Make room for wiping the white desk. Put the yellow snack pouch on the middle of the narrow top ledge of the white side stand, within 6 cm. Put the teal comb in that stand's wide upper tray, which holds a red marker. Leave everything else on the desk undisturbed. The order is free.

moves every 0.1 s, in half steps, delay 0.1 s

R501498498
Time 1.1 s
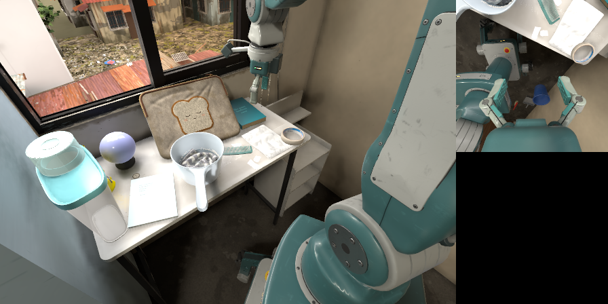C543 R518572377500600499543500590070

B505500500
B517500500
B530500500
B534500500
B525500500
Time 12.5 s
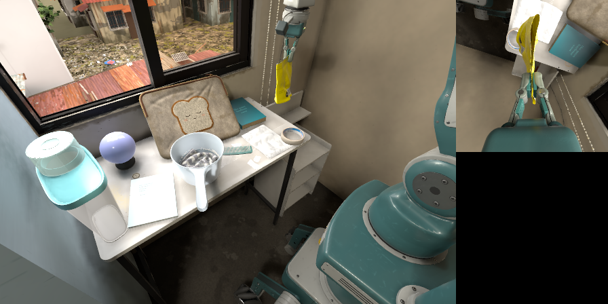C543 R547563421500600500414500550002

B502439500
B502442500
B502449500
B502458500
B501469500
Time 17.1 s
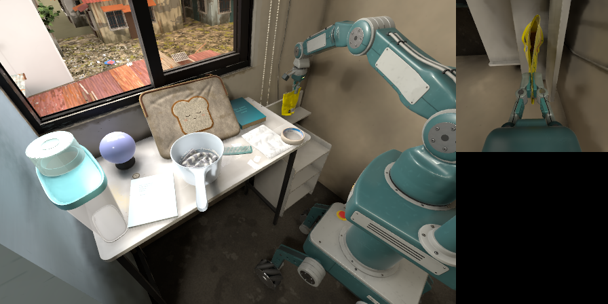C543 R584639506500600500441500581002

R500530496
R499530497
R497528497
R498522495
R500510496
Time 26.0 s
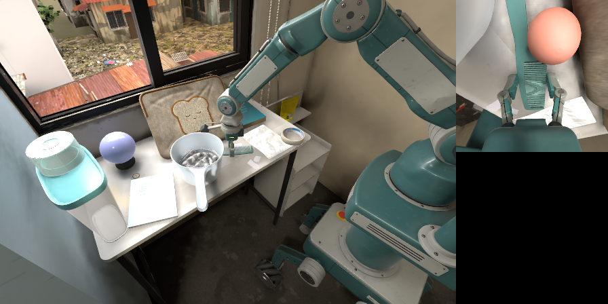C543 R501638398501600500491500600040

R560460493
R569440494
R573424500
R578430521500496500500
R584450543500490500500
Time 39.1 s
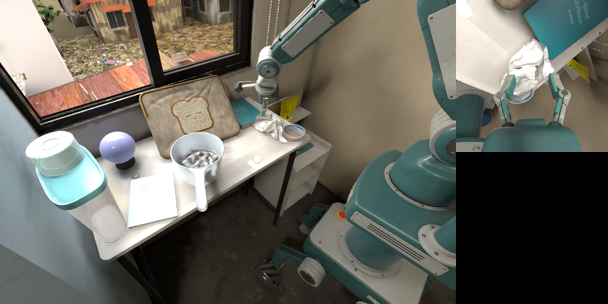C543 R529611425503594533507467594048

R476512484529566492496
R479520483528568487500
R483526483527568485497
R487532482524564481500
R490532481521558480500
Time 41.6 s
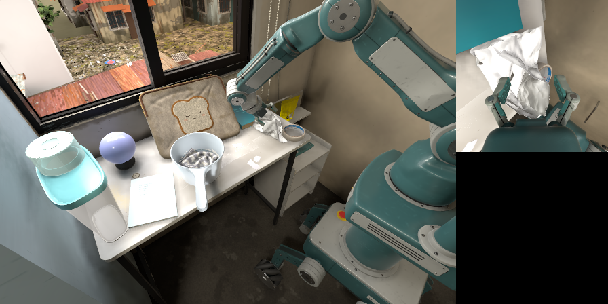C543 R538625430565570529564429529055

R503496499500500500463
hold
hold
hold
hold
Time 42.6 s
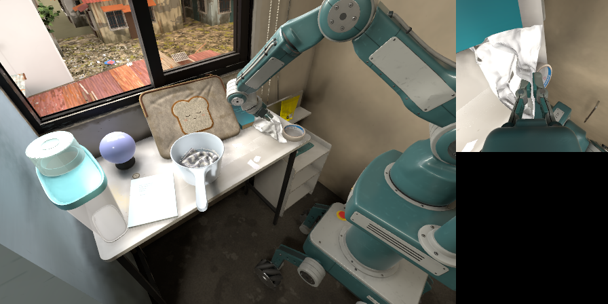C543 R538625430565570529564429528002

hold
hold
hold
hold
R492500486499498502500
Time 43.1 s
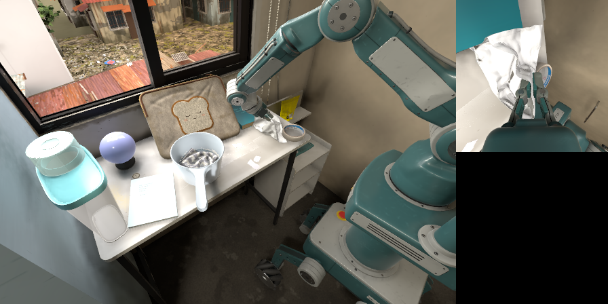C543 R538625430565570529564429528002

R483504472499494504500
R478508464499490504500
R478508464499490504500
R478510462499490504500
R478510462496490505500
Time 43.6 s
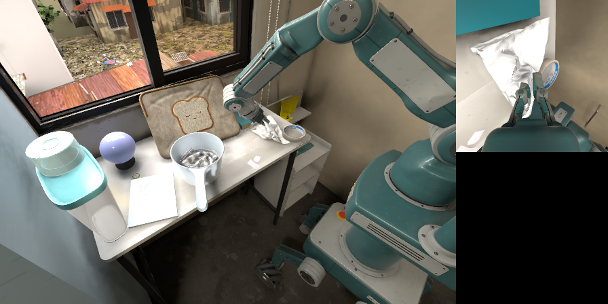C543 R534626423562572532564430533002

R480512462496490505500
R482512463499490504500
R481514465499490504500
R483514466497490503500
R486512469497490503500
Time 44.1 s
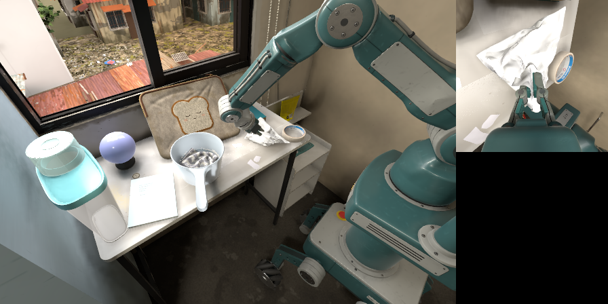C543 R528630413556574536563433540002

R488510474499492504500
R492504486499496504500
hold
hold
hold
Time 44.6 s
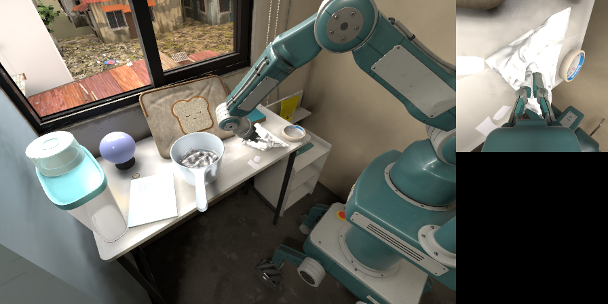C543 R524633408552576538562435545002

hold
R503496499500500500520
R503492499500500500523
R498480495497500503500
R491468490495500507511
R485456484494500510500
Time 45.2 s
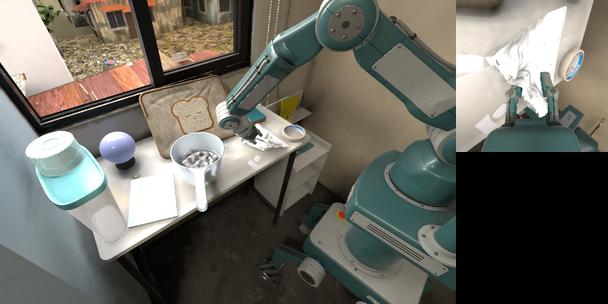C543 R524632407552577537562436545025

R483444476491500514505
R491434467488500515500
R499428459487500517504
R506432455488500515500
R509438459491500514500
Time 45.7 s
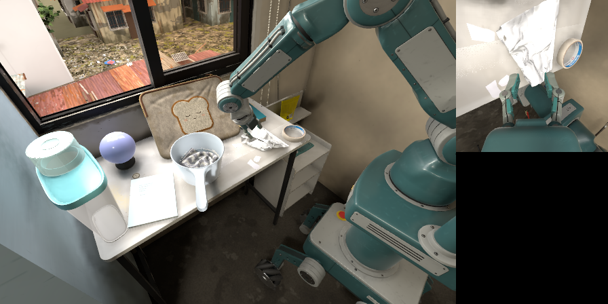C543 R521617400542586530569448550038

R508454469492500510500
R506468479495500507500
R504484491497500503500
R503492497
hold
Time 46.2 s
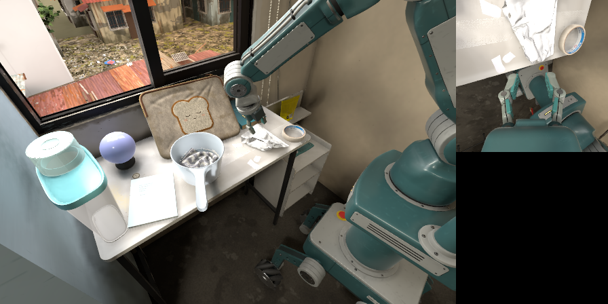C543 R522607392534590525573457553038

hold
hold
hold
hold
hold
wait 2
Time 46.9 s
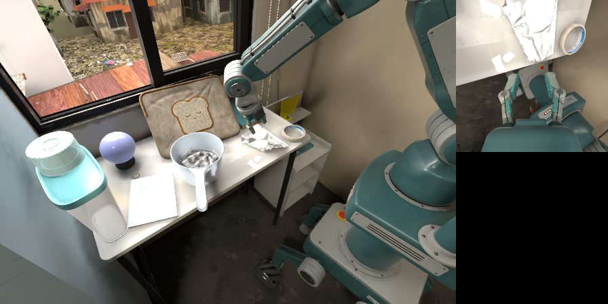C543 R522607393535590525573457553038

hold
hold
hold
hold
hold
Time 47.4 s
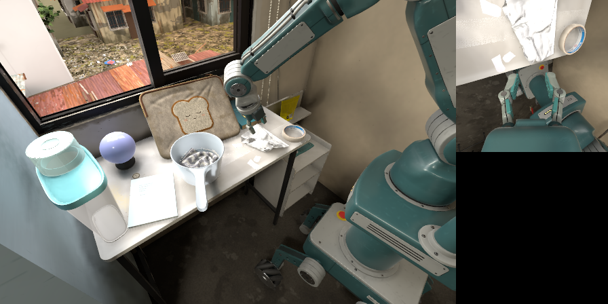C543 R522607393535590525573457553038

done
